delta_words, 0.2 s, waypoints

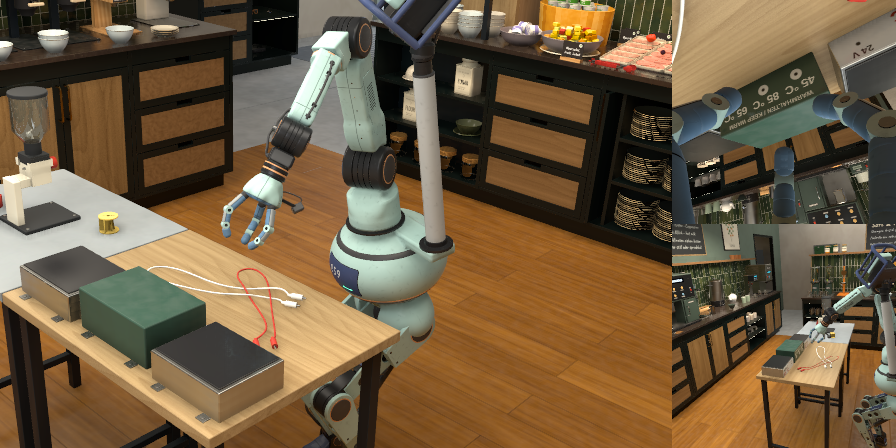R -175 804 1749, -40 83 -38, -9 -45 -89, 60, tips 0 -45 147, 30 17 147, -30 17 147. Base. Camera 1796, 2 40 92, 100 -4 0

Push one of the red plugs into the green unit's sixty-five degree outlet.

R right 20 down 60 near 40 tipnear 17 cw 9 tipright 13 close 27t500521500i490494500m510494500 B500500500
